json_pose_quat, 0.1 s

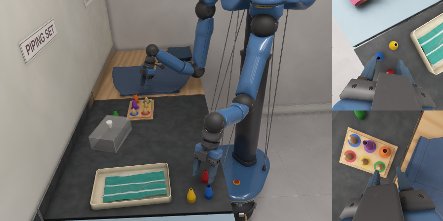R 458 -320 916, 30 -8 -95, 1 -100 8, 47. L 600 464 889, 32 13 -94, 37 -93 0, 58. Base. Camera 1080 1098 1692, -40 -75 -53, -86 51 -6
{"right": {"position": [0.458, -0.320, 0.916], "rotation": [0.041, 0.988, 0.009, 0.150], "gripper": 0.047}, "left": {"position": [0.600, 0.464, 0.889], "rotation": [0.035, -0.966, -0.187, -0.175], "gripper": 0.058}, "base": [0.000, 0.000, 0.000]}

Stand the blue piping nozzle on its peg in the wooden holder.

{"right": {"position": [0.457, -0.320, 0.916]}, "left": {"position": [0.598, 0.490, 0.888], "rotation": [0.046, -0.953, -0.233, -0.186]}}
